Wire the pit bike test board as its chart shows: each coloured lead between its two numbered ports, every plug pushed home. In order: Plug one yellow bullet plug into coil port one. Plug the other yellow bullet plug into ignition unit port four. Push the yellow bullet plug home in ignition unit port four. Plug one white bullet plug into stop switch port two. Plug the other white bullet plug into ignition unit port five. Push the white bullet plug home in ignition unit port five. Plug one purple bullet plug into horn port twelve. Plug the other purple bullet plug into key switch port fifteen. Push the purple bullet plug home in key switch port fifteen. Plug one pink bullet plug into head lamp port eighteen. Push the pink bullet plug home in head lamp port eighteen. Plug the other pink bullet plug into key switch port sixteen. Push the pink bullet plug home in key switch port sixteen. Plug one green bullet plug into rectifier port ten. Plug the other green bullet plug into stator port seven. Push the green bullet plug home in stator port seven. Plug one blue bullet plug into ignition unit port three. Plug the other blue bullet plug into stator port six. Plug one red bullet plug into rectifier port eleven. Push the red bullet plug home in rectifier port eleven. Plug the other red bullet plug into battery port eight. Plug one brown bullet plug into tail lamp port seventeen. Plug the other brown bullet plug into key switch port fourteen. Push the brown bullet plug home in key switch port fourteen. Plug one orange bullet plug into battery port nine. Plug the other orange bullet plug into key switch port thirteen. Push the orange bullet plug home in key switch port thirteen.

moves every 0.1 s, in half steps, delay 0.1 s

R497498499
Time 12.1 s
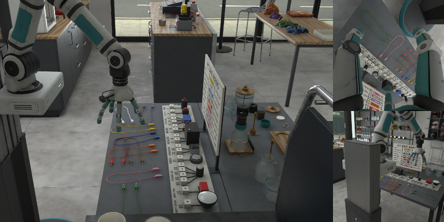C526 R458666573500600500501500600158t500410647i585472647m553573647r447573647l415472647e382540598

Rt500508503i496502502m498497502r503497502l504502502
Rt500537510i482508507m488484507r512485507l518508507
Rt500569507i461516510m475467510r526467510l538517510
Rt500590489i451520507m468457507r533458507l549522507
Rt500576476i455517502m471461502r530462502l545519502
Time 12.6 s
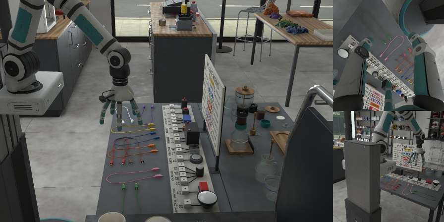C526 R458666573500600500501500600117t500446657i569479653m542559653r458559653l430480653e382540598

Rt500544479i472510499m482476499r518477499l528512499
Ri493503500m495494500r505494500l508504499
Rt500505496i498501499m499499499r501498499l502501499
Rt500496503i494501491m497496492r503495491l505499492
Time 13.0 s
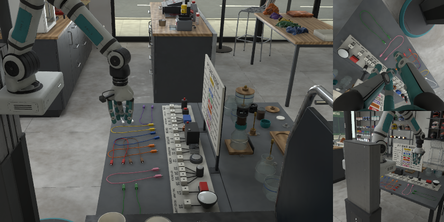C526 R458666573500600500501500600036t500520635i529495656m516524656r485525656l471498656e382540598

Rt500487509i489500474m494491473r503493474l507497475
Rt500483510i497497459m500498459r498498459l502495459
Rt500487508i505495465m503504464r496503465l496494465
Rt500490506i509496478m502507476r497505476l493495478
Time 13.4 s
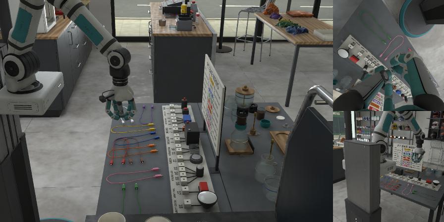C526 R458666573500600500501500600018t500510641i517495623m513515625r487517625l481495623e382540598

Rt500493504m503505493r498504493
Ri504499497m502503497r498503497l497499497
Rt500495502i500500499m501501498r499501498l500500499
Rt500505495i495502502l505502502
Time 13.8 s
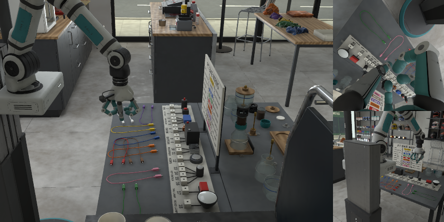C526 R458666573500600500501500600020t500501646i525492609m515521610r485521610l475492610e382540598

Rt500514489
Rt500516486i495501502l505502502
Rt500513486i495501501l505502502
Rt500509487i495501501l505502501
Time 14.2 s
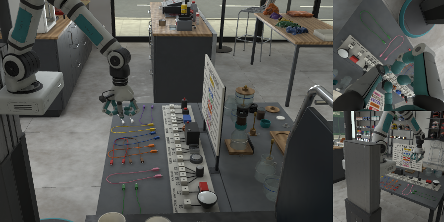C526 R458666573500600500501500600028t500513637i520494611m516521608r484521609l480493612e382540598

Rt500507487i495502501l505502501
Rt500506487i495502501l505502501
Rt500505486i495502501l506501501
Rt500504486i494502501l506501501
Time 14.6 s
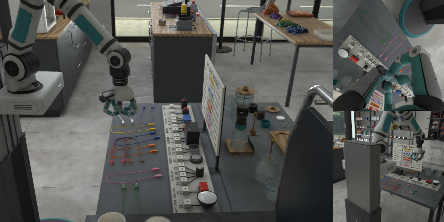C526 R458666573500600500501500600036t500524617i515496613m516521608r484521609l486496614e382540598

Rt500503485i494501501l506501501
Ri494501501l506502501
Ri494501501l506502500
Ri494502500l506502500
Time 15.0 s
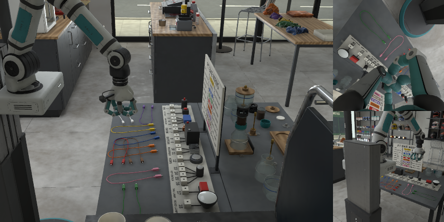C526 R458666573500600500501500600038t500528602i510497616m516521608r484521608l490497616e382540598

Ri494502500l506502500
Ri494502500l506501500
R496498498i495501500l505500501
Ri495501501l504500501
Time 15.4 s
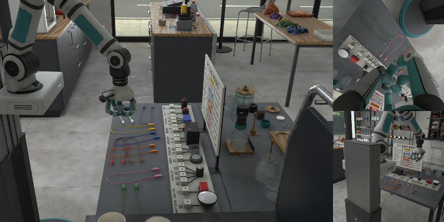C526 R458666573500600500501500600038t500528601i507498620m516521608r484521608l493499621e382540598

Ri496501501l503500502
Ri497500502l503500502
R497498499i498500502l502499502
Ri498500503l502499503 B500501500
Ri499500503l501499503 B500509502
Ri500500503l500499503 B500522506
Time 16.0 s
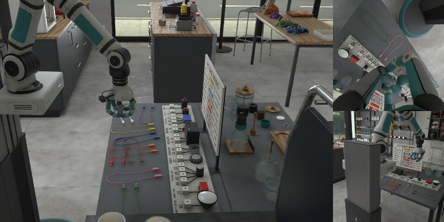C526 R458666574500600500501500600038t500528600i506498628m516521608r484521608l493498628e382540598

Ri501499503l499499503 B500536509
Ri501499503l499499503 B500546512
Ri501499503l499499503 B500552514
Ri501500503l499499503 B500553514
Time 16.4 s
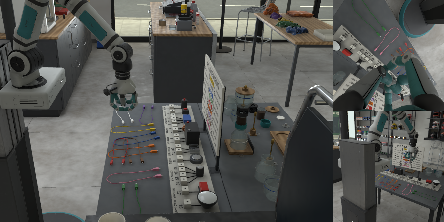C526 R459665594500600500498500600038t500528601i508497632m516521608r484521608l492497633e382540613

Ri501500503l498500503 B500550513
Ri502500504l498500503 B500542511
R497498495i502499504l498500503 B500531508
Ri503499504l498499503 B500517504
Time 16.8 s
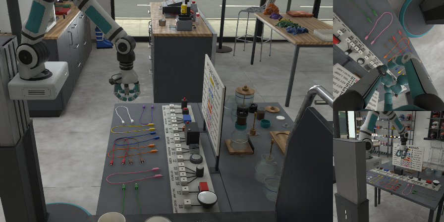C526 R460665622500600499494501600038t500528601i510497637m516521608r484521608l489497637e382540640

Ri503499504l498499503
Rt500500499i503499504l498499503
Ri503499503l498499503
Ri503499503l498499503
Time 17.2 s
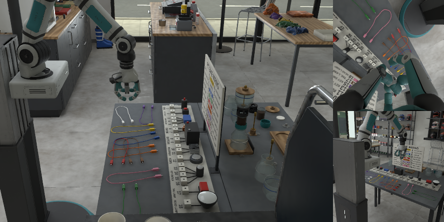C526 R460666621500600500494500600038t500528600i514496642m516521608r484521608l486496641e382540641

Ri503499503l497499503
Ri503499503l497499503
Ri503499503l497499503
Rl497499503
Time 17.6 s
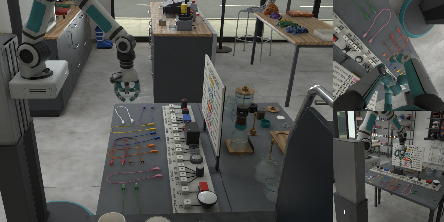C526 R460665622500600500494500600038t500528599i517494645m516521608r484521608l483495644e382540641

hold
hold
R501510512499496503500
R503526527497490507500
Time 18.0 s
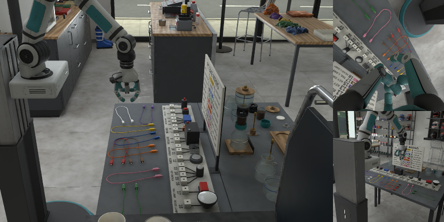C526 R460666623499600500493500600038t500528599i519494646m516521608r484521608l481494647e383540641

R507548551487478509500
R511564567473464510500
R510568577465456509500
R507568577464452504500
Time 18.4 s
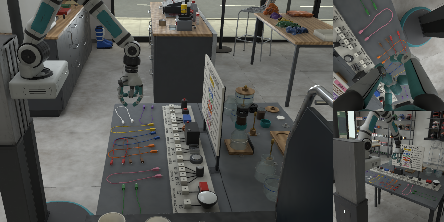C526 R462677634493599485473513595038t500528599i519494646m516521608r484521608l481494647e391543645

R505566573466448499500
R504564572466446496500
R503562570470446491500
R503562570476444489500
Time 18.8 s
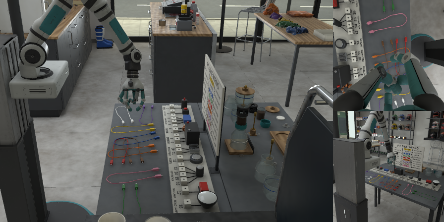C526 R464692650505591459439536571038t500528600i519494646m516521608r484521608l481494647e402551660

R504562567482444488500
R505560566487446487500
R505558566494448487500
R505558566502452489500
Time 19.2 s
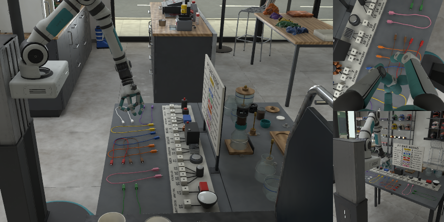C526 R466706665532583455421549536038t500528599i519494646m516521608r484521608l481494647e408559674

R507558565507454493500
R508558567511456495500
R509560568517460496500
R512560569518464498500
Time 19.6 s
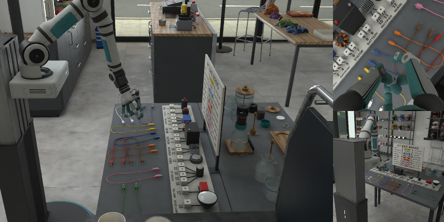C526 R468719681548583473415552510038t500528600i519494646m516521608r484521608l481494647e412568683

R514560572519464500500
R516560575518466502500
R514552568517472503500
R513540556514480503500
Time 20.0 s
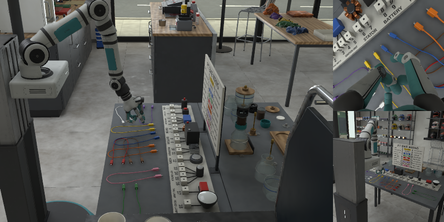C526 R471733699551586496414551495038t500528599i519494646m516521608r484521608l481494647e418579688

R510526537510486501500
R506514520506492501500
R503504508503496501500
hold
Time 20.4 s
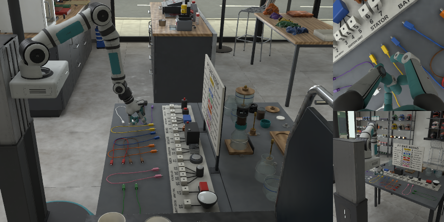C526 R472739707549587505414549490038t500528600i519494646m516521608r484521608l481494647e420585691

hold
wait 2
R501496497
hold
hold
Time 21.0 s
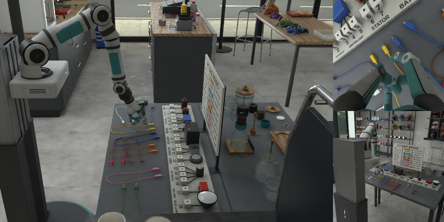C526 R473739707549587506414550490038t500528599i519494646m516521608r484521608l481494647e420585690

hold
R509506499
R519514500502498499500
R527524501502496499500
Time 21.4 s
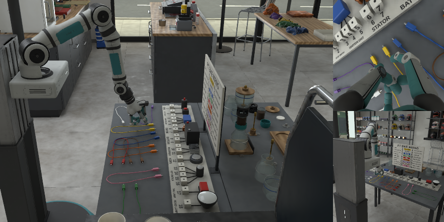C526 R475740707550587507414550489038t500528600i519494646m516521608r484521608l481494647e422587690

R532530501499496498500
R527532501
R517530501500498500500
R509524499
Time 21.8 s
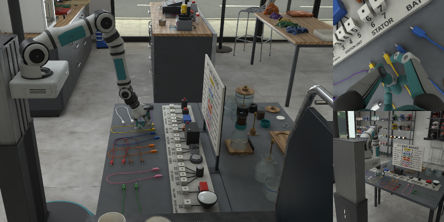C526 R480747708550586507414550487038t500528599i519494646m516521608r484521608l481494647e424594690

R503514498
R500504500
hold
hold
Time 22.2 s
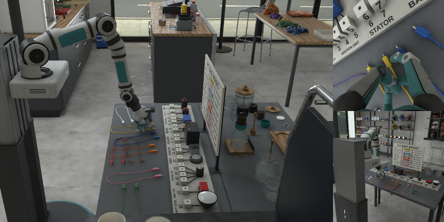C526 R482750708550587507414550487038t500528600i519494646m516521608r484521608l481494647e426598690

hold
R498502497
R498506497
R498508497502500499500
R499508498
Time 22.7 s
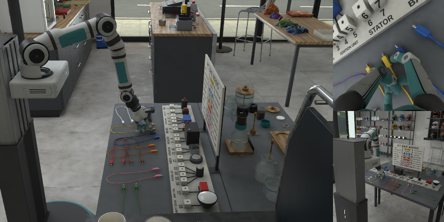C526 R481751708549587507414550487038t500528599i519494646m516521608r484521608l481494647e426598690

R499498498i501500500
Ri502501501
Rl499501500
hold
